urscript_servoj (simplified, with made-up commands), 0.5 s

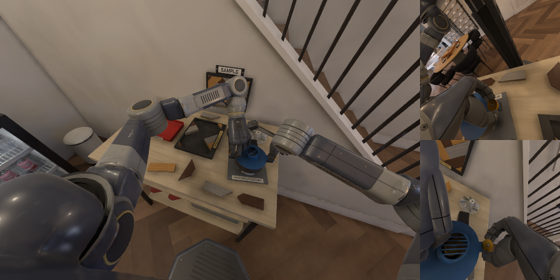R joints 27 81 -81 105 45 -100 87, 502 -87 115, 1 1 -100, 96 -29 1, 24, tips 14 26 125, 24 65 126, 6 66 126, -10 40 66, -22 39 60. L joints 17 86 -81 59 118 -106 -103, 467 64 116, 0 -1 -100, 88 47 0, 24, tips 16 -26 125, 24 -65 125, 6 -65 126, -10 -40 66, -21 -39 59. Torso joints 495. Base. Head 20 47. Camera 109 27 555, 64 23 -73, 34 -94 0
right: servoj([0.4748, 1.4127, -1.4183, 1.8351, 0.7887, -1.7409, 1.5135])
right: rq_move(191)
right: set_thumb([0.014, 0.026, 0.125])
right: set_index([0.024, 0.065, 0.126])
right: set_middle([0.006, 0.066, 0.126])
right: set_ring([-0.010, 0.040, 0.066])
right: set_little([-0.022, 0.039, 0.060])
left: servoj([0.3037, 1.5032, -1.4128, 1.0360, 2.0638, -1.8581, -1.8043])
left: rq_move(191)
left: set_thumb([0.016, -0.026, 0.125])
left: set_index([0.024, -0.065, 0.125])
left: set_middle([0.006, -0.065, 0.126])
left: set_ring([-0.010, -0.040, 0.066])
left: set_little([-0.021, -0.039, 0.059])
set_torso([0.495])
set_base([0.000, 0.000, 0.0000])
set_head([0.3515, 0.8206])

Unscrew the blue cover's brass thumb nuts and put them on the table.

right: servoj([0.6438, 1.4037, -1.4209, 1.8843, 0.8911, -1.4321, 1.0561])
right: rq_move(237)
right: set_thumb([0.015, 0.039, 0.121])
right: set_index([0.023, 0.059, 0.124])
right: set_middle([0.006, 0.061, 0.124])
right: set_ring([-0.010, 0.040, 0.063])
right: set_little([-0.021, 0.040, 0.057])
left: servoj([0.4716, 1.4803, -1.4064, 1.2339, 2.0606, -1.5974, -1.4100])
left: rq_move(238)
left: set_thumb([0.017, -0.045, 0.120])
left: set_index([0.023, -0.058, 0.123])
left: set_middle([0.006, -0.056, 0.123])
left: set_ring([-0.010, -0.040, 0.063])
left: set_little([-0.021, -0.039, 0.057])
set_base([0.000, 0.000, 0.0001])
set_head([0.3497, 0.8208])
